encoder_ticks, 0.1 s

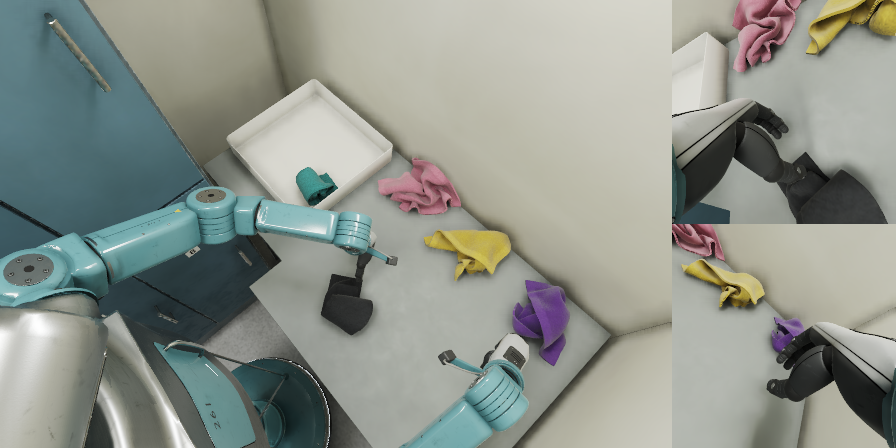R joints 34 10 1 92 10 -84 0, 582 -285 908, 0 0 -100, 100 -1 0, 29, tips 15 25 124, 21 69 125, 4 69 125. L joints 65 10 -70 69 45 -90 88, 523 51 850, -36 -25 -90, -74 -51 43, 58, tips 15 -10 125, 21 -83 125, 4 -83 125. Torso joints 334. Base. Camera 323 -181 1744, 23 37 -90, 76 -64 -7
2438,2160,2059,3098,2161,1097,2046,29,15,25,124,21,69,125,4,69,125,2786,2163,1248,2832,2565,1025,3048,58,15,-10,125,21,-83,125,4,-83,125,334,0,0,2048

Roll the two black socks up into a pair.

2438,2160,2059,3098,2161,1098,2046,29,15,25,124,21,69,125,4,69,125,2797,2167,1250,2855,2561,1001,3059,60,15,-9,125,21,-84,125,4,-84,125,334,0,0,2048
